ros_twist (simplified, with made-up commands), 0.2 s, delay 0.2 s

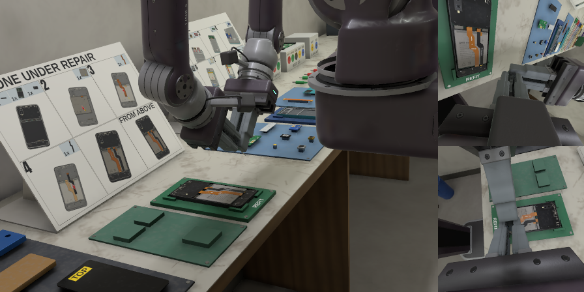R 370 -66 103, -1 67 -75, 100 2 1, 11. L 370 -39 117, 0 -74 -67, 0 -67 74, 12. Base. Camera -75 730 428, 49 -80 -34, -87 -49 -9

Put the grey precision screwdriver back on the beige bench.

right_twist: {linear: {x: 0.003, y: -0.003, z: -0.003}, angular: {x: -0.02, y: -0.02, z: 0.00}}
right_gripper: {position: 0.000}
left_twist: {linear: {x: -0.001, y: -0.001, z: -0.003}, angular: {x: 0.01, y: -0.01, z: 0.01}}
left_gripper: {position: 0.029}
cmd_vel: {linear: {x: 0.000, y: 0.000}, angular: {z: 0.00}}
